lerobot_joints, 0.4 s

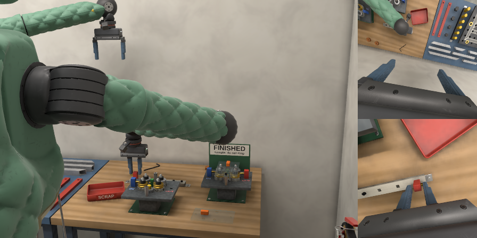R joints 66 36 -85 93 69 -82 58, 800 -136 53, 0 0 -100, 1 100 0, 29. L joints 102 18 -85 73 -82 101 -123, 900 -17 539, 0 0 -100, 0 100 0, 110. Torso joints 838. Base. Camera -766 -657 718, 95 19 -26, 19 -98 -3
{"right_j1.pos": 66.0, "right_j2.pos": 35.9, "right_j3.pos": -85.0, "right_j4.pos": 92.7, "right_j5.pos": 69.3, "right_j6.pos": -81.6, "right_j7.pos": 57.9, "right_grip.pos": 26, "left_j1.pos": 102.2, "left_j2.pos": 17.8, "left_j3.pos": -85.0, "left_j4.pos": 73.2, "left_j5.pos": -81.7, "left_j6.pos": 101.3, "left_j7.pos": -123.4, "left_grip.pos": 100, "t1.pos": 838.3, "forward.pos": 0.0, "left.pos": 0.0, "turn_left.pos": 0.0}

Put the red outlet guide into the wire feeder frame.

{"right_j1.pos": 65.9, "right_j2.pos": 35.9, "right_j3.pos": -84.9, "right_j4.pos": 92.6, "right_j5.pos": 69.4, "right_j6.pos": -81.5, "right_j7.pos": 57.8, "right_grip.pos": 0, "left_j1.pos": 102.2, "left_j2.pos": 17.8, "left_j3.pos": -85.0, "left_j4.pos": 73.1, "left_j5.pos": -81.8, "left_j6.pos": 101.3, "left_j7.pos": -123.4, "left_grip.pos": 100, "t1.pos": 838.3, "forward.pos": 0.0, "left.pos": 0.0, "turn_left.pos": 0.0}
